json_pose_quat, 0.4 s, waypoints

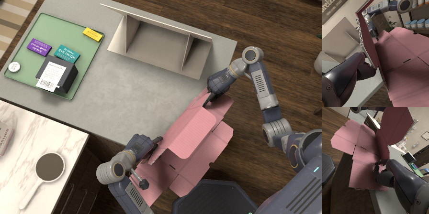R 454 -258 880, 3 20 -98, 16 97 20, 0, tips 33 78 94, 29 111 121, 6 40 64, -10 37 58, -22 37 54. L 442 98 938, 2 -19 -98, -22 96 -19, 0, tips 32 -78 95, 29 -110 122, 5 -40 64, -10 -38 59, -22 -38 55. Base. Camera 227 223 2096, 26 -22 -94, -64 -77 0
{"right": {"position": [0.454, -0.258, 0.880], "rotation": [0.004, 0.082, 0.991, 0.103], "gripper": 0.000, "thumb": [0.033, 0.078, 0.094], "index": [0.029, 0.111, 0.121], "middle": [0.006, 0.040, 0.064], "ring": [-0.010, 0.037, 0.058], "little": [-0.022, 0.037, 0.054]}, "left": {"position": [0.442, 0.098, 0.938], "rotation": [0.000, -0.109, 0.989, -0.095], "gripper": 0.000, "thumb": [0.032, -0.078, 0.095], "index": [0.029, -0.110, 0.122], "middle": [0.005, -0.040, 0.064], "ring": [-0.010, -0.038, 0.059], "little": [-0.022, -0.038, 0.055]}, "base": [0.000, 0.000, 0.000]}

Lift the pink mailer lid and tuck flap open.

{"right": {"position": [0.454, -0.261, 0.865], "rotation": [0.002, 0.083, 0.994, 0.069], "index": [0.025, 0.078, 0.127]}, "left": {"position": [0.404, 0.089, 0.919], "rotation": [0.118, -0.125, 0.981, -0.092], "thumb": [0.033, -0.078, 0.095], "index": [0.028, -0.110, 0.122], "middle": [0.005, -0.040, 0.065], "little": [-0.022, -0.037, 0.055]}}
